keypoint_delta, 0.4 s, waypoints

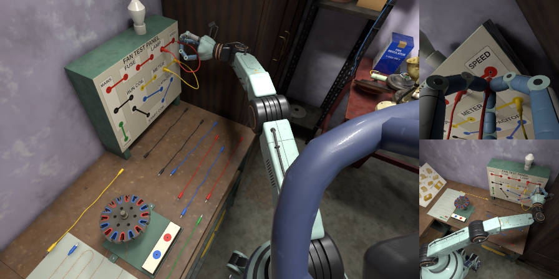R -95 487 904, -94 1 34, 13 94 32, 6, tips 0 -12 132, 9 5 132, -9 6 132. Base. Camera 852, 4 77 63, 100 -5 0

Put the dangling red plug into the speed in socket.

R494502490509502524508491520t500505497i494496495m507495495 B500500500
